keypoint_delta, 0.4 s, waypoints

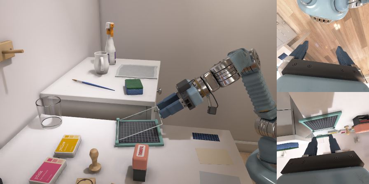R 86 340 635, -82 57 -5, 6 0 -100, 40. L 579 274 533, 0 100 0, 61 0 -79, 94. Camera 1179, 1 40 92, 100 -2 0

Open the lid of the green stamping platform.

R461454498478461493477461503 L500500500500500500500500500
